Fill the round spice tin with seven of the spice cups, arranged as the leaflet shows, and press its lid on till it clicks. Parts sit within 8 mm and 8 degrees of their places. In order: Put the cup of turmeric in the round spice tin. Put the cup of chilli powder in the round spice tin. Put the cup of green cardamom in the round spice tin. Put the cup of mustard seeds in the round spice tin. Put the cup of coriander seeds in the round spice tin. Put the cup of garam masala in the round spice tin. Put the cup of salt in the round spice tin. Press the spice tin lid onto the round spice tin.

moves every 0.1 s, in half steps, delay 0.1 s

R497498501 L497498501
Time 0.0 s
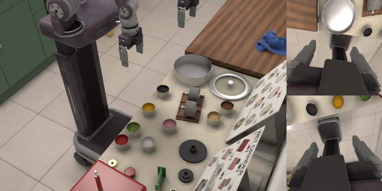C543 R477704522499600500443500418094e450584533 L539696574500600500443500418094e502586601

B500500497
B500500489
B501499478
B501499466
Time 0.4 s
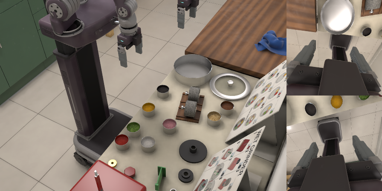C543 R476704521499600500441500419094e449584533 L538696572500600500441500419094e502586600

R498500499 B501499456
B502499447
B502499438
B502499431
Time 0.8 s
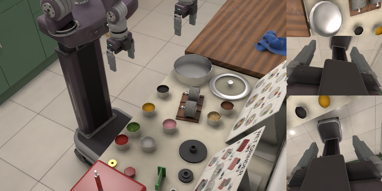C543 R466704515499600501431500428094e442584530 L534696556500600500430500428094e502586590

B502498426
B503498423
B503498422
B503498420
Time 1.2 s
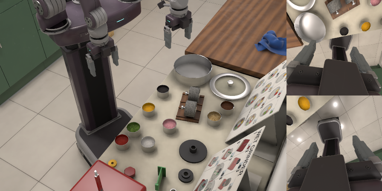C543 R447704507499600501416500445094e428584528 L523696532500600500416500446094e500586573

B502498423
B502498425
B502498431
B502499437
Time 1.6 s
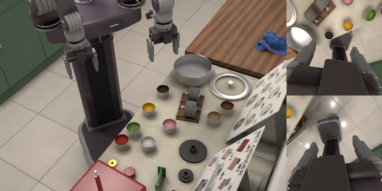C543 R427704504499600501406500466094e413584528 L507696511500600500406500466094e493586556

B502499444
B501499454
B501499463
B501499474
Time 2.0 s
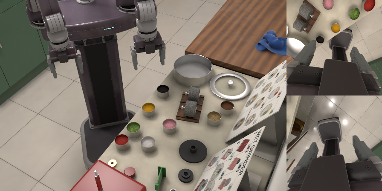C543 R413704505500600501402500481094e402584531 L493696499500600500402500481094e486586544

B501500486
hold
hold
hold
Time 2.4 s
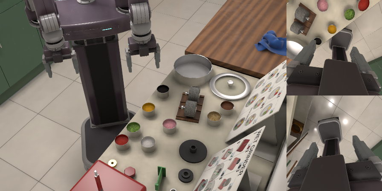C543 R410704505500600501401500485094e399584532 L489696496500600500401500485094e484586541

hold
L499498502
hold
hold
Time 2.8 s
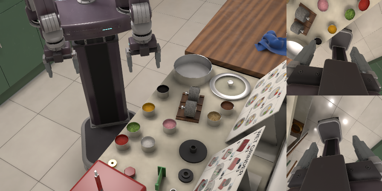C543 R410704505500600501401500484094e399584532 L490696496500600500401500485094e484586541

L501520505500484500460
L502544508500468500460
L500562512500464500460
L500572512498462499460
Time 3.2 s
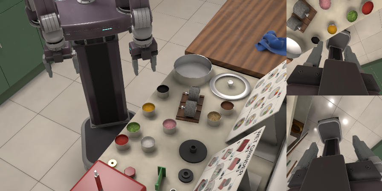C543 R410704505500600501401500484094e399584532 L490702497500600500405500470054e484588539

L502576513498462499464
L502576513498462499500
L502576513498462499500
L502574513500464500500
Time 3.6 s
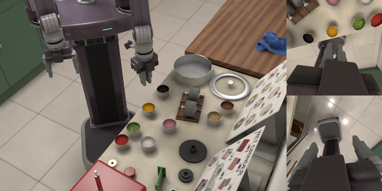C543 R410704505500600501401500484094e399584532 L490719499500600500417500445014e486597530

L502576513499464502500
L502576513497462501500
L501576510498462499500
L499574509498466499500
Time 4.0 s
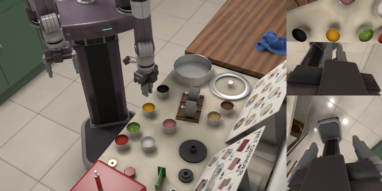C543 R410704505500600501401500484094e399584532 L491736502500600501435500424014e488609521

L499562506498478499500
L501548503
L499528502
hold
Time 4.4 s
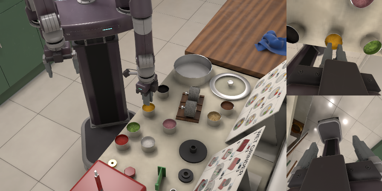C543 R410704505500600501401500484094e399584532 L491749502500600501446501416014e489622515

L499498502
hold
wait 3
L499496502
hold
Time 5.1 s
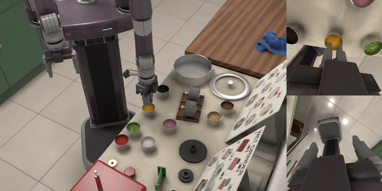C543 R410704505500600501401500484094e399584532 L491749502500600500446500416014e489623515

hold
hold
L501514503
L502530504
L500536504
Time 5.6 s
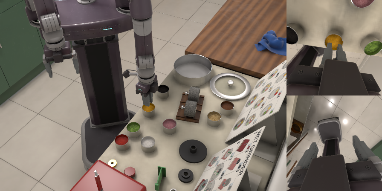C543 R410704505500600501401500484094e399584532 L491750502500600500446500416014e489624515

Re501500498 L499534502e501534498
L499524502
L501514503499500502514
L499506502
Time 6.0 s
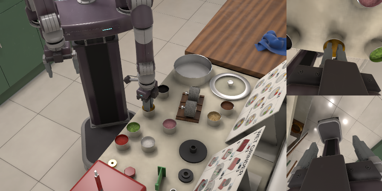C543 R410704505500600501401500484094e399584532 L491757503500600500446500416014e490631514

hold
hold
L499496502
L499474502
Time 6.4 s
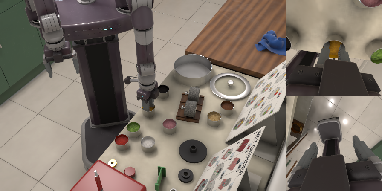C543 R410704505500600501401500484094e399584532 L491758503500600500446500416027e490632513

L501448503
L504426509
L511418521
L528434547
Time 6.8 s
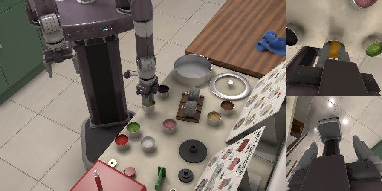C543 R410704505500600501401500484094e399584532 L492748503500600500446499416027e490622517

Re499500502 L546460575501500498500e541456532
L554484589e559476526
L555496590e567490529
Re502498497 L556500593e573498537
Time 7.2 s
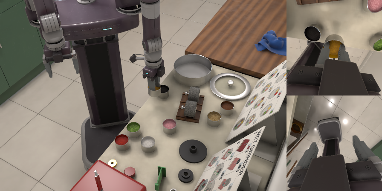C543 R410704505500600501401500484094e399584532 L500739517500600499446500416027e498612524

L555500594
L555498594
L554500596
L553500593
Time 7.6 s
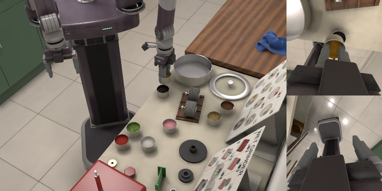C543 R410704505500600501401500484094e399583532 L513739536499600499446499416027e515611535

L555500594
L555498594
L553498593
L553500590
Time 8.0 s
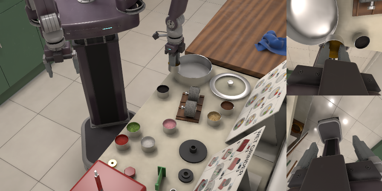C543 R410704505500600501401500484094e399583531 L524739555499600499446499416027e530612553

L546504582
L537512562
L523518542
L511512521
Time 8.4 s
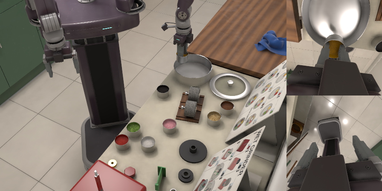C543 R410704505500600501401500484094e399583531 L535740572500600499446499416026e538613572

hold
L497498501
hold
hold
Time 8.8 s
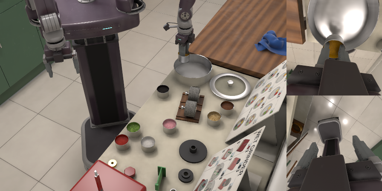C543 R410704505499600501401500484094e399583531 L536742574500600500446500416026e539615575

hold
L492498493
L487498487
L490498489
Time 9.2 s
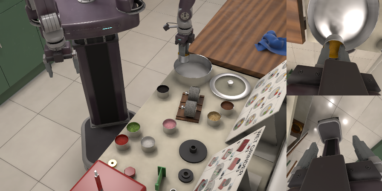C543 R411704505499600501401500484094e399583531 L536742574500600500446500416026e539615574

L495498497500500500500
hold
L499498502
hold
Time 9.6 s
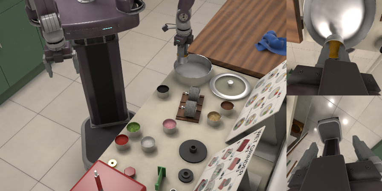C543 R410704505499600501401500484094e399583531 L535742572500600500446500416026e539615572

L498504499
L497514501
L499524502
L497534501
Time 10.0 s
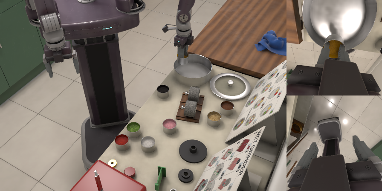C543 R410704505499600501401500484094e399583531 L535744572500600500446500416026e539617572

L496542502
L493544503
L492534505
L492524505
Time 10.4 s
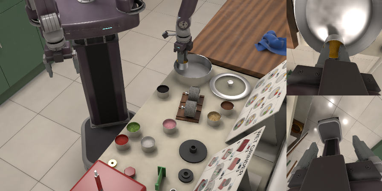C543 R411704505499600501401500484094e399583532 L535753573500600500446500416026e543626572

L493516503
L496510502
hold
hold
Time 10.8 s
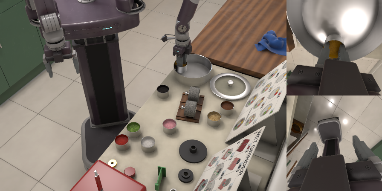C543 R410704505500600501401500484094e399583531 L534757573500600500446500416026e544630572

hold
L499502502500500500490
L497502501500500500490
L497500501498500499496
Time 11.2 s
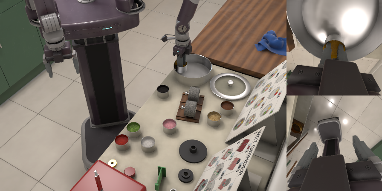C543 R410704505499600501401500484094e399583531 L534757573500600501446500416016e544631572

hold
L500486500
L498460499
L487446483
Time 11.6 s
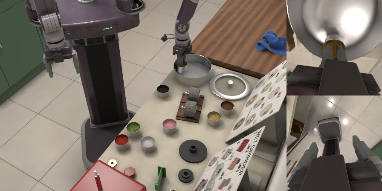C543 R411704505499600501401500484094e399583531 L534755573500600500446500416015e544630572

L466452451
L452466424
L445484410
L439496404
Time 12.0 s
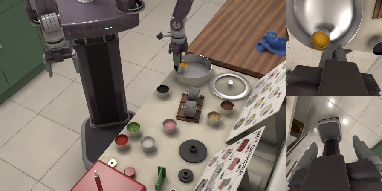C543 R410704505499600501401500484094e399583532 L527746562501600500446501416015e537620561

L439500404
L438498406
L438498406
L439498407
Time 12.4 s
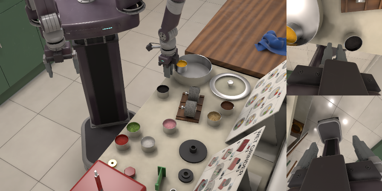C543 R410704505499600501401500484094e399583532 L514746541501600501446501416015e522620537

L439498404
L439498407
L440498405
L441498408
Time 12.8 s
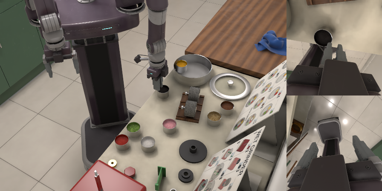C543 R410704505499600501401500484094e399583532 L501747521501600501446501416015e503619523

L441498408
L440498405
L441498401
L439498404
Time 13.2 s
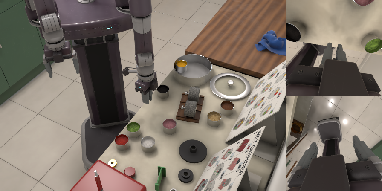C543 R410704505499600501401500484094e399583532 L489747501500600500446501416015e489620515

L439498407
L439498407
L439498407
L441496408
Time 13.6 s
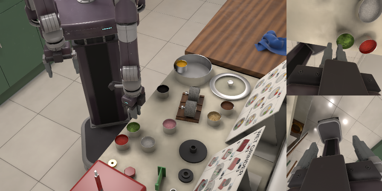C543 R410704505499600501401500484094e399583532 L476747481501600500446501416015e478625510

L443496409
L450498420
L460498438
L473498460
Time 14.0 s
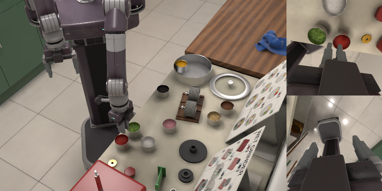C543 R410704505500600501401500484094e399583532 L465747463501600501446501416015e471634506

hold
L497498498
hold
hold
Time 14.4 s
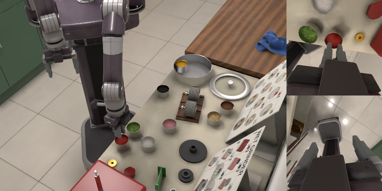C543 R410704505500600501401500484094e399583532 L463747459500600500446500416015e469638505

L503518502
L504536505
L502542504
L501538503
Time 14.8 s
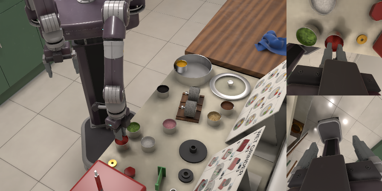C543 R410704505500600501401500484094e399583532 L463752459500600500446500416015e469641505

L501530503
L501520503499500502514
L500510500
hold
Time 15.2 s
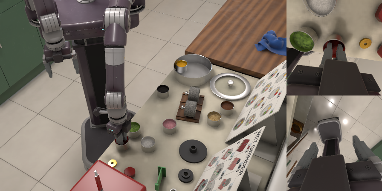C543 R410704505500600501401500484094e399583532 L463758459500600500446500416027e469647504

L501500503
L501494503
L501474503
L501448503
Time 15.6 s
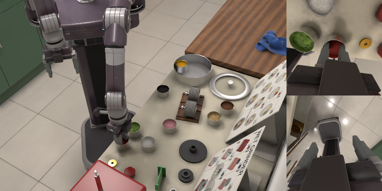C543 R410704505500600501401500484094e399583532 L463758459499600500446500416027e469648504

L505422510
L514412523
L534434549
L551462573
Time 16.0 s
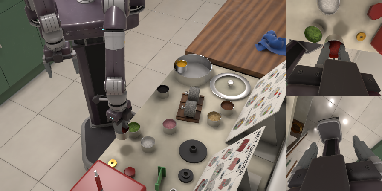C543 R410704505500600501401500484094e399583532 L465742462499600499446499416027e470633507

L562482587
L564494591
L563500592
L565500593
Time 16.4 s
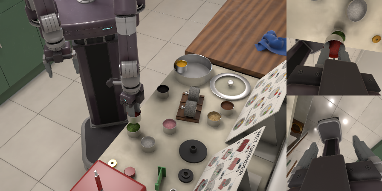C543 R410704505500600501401500484094e399583532 L479739480499600499446499416027e478620512

L563500592
L562500591
L564500591
L564498591
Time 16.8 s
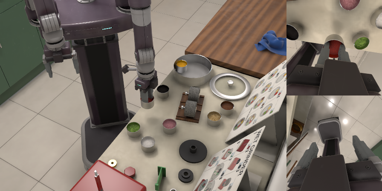C543 R410704505500600501401500484094e399583532 L492739500499600499446499416027e488615518

L562498591
Re499500502 L562500594e558496551
Re499500502 L564500595e556500566
Re501502498 L564500595e554500573
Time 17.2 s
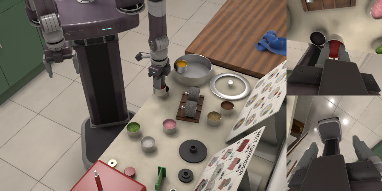C543 R410704505500600501401500484094e399583532 L506739519500600500446500416027e501612527

Re502500497 L562500594e553500574
Re502500497 L564500595e552502576
Re502500497 L564500595e548502578
L564500595e547502577
